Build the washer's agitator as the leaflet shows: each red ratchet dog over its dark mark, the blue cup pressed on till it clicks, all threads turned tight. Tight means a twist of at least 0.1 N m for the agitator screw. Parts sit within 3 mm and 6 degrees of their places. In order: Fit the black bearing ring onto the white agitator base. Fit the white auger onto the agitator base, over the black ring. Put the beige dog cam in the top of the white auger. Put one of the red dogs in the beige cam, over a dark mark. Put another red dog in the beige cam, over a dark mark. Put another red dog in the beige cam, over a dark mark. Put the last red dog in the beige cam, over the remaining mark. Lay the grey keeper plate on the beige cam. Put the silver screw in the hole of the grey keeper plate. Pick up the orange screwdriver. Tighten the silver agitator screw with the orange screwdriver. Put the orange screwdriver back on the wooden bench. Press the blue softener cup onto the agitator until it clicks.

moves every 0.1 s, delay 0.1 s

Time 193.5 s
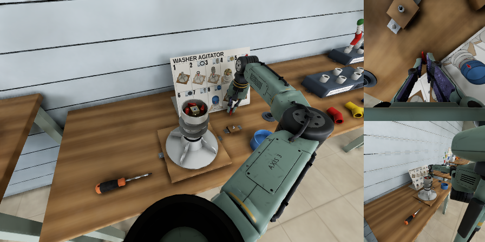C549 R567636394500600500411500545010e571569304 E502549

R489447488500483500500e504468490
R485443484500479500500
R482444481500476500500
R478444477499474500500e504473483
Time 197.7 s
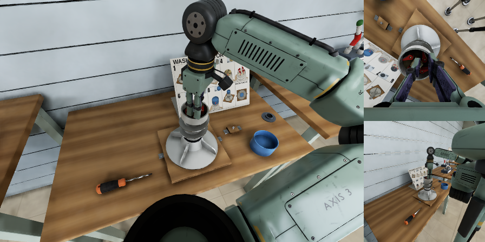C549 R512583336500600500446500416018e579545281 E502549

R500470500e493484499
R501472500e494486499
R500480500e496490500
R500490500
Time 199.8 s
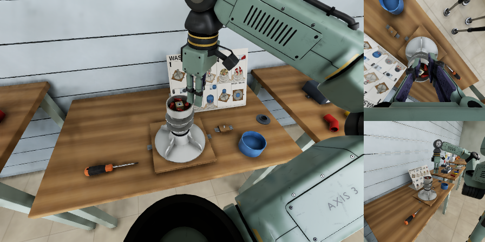C549 R512571336500600500445500416018e577539280 E502549

B491456522
B491456522
B491456523
B490458522
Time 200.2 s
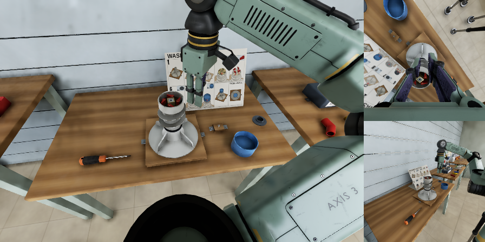C549 R512571336500600500445500416018e577539280 E502549

B491460520
B492463519
B493465518
B493468516
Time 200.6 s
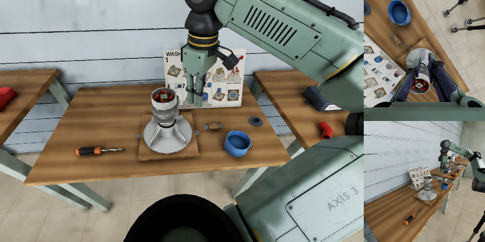C549 R512571336500600500445500416018e576539280 E502549

B493472514
B494476512
B496481510
B497485508
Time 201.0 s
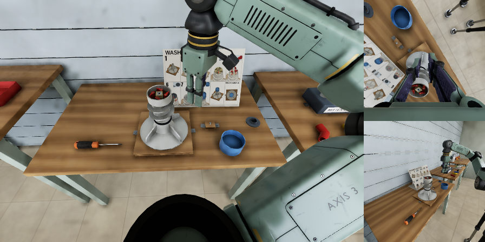C549 R512571336500600500445500416018e577539280 E502549

B498490505
hold
hold
hold
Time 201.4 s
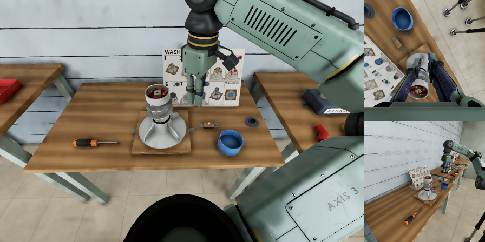C549 R512571336500600500445500416018e577539280 E502549

hold
hold
R507499503501496499500
R517498508503491498534
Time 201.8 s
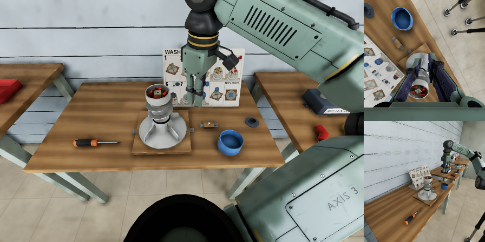C549 R513571337501600500447500415018e577540280 E502549

R533497515506483495500e507504487
R547496521508474492500e509502479
R554500524509469490500e511505476
R560507527509465487500e512508474
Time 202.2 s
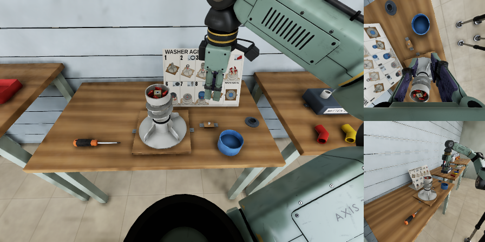C549 R531570345508599512479513403038e581542273 E502549

R561518527508464485500e514517476
R559527526507464483500e515527479
R556536525507465481500e515533479
R553541524506467480500e514535477
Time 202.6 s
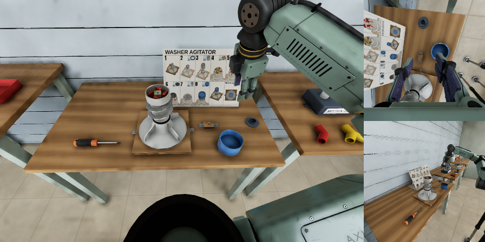C549 R556581356520594529534521408052e587552264 E502549

R549544522505468479500e511534478
R545548520504468477500e510540478
R537550517503470477500
R532553516502473477500
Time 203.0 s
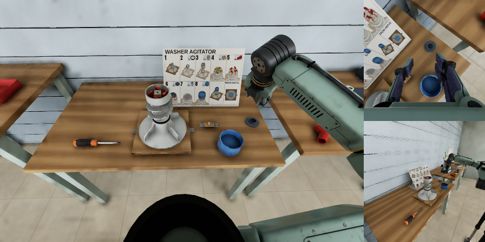C549 R576601364531584545576507435052e591568255 E502549

R525551514501478480500
R520548513500483484500
R515542513500489489500
R511535512500494494500
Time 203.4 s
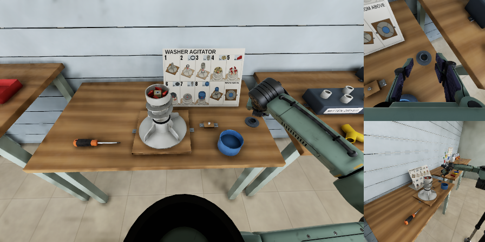C549 R585620370537576554589487456052e592578252 E502549

R506524509501497497500
R503514506
R501506503
R500501501500500500500
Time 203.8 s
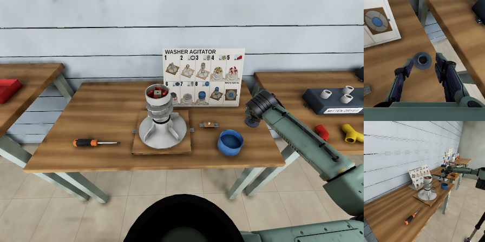C549 R587627373538574555590485458052e591581252 E502549

hold
hold
R499501502500507501500
R498504505499515501500
R500511510499522500500
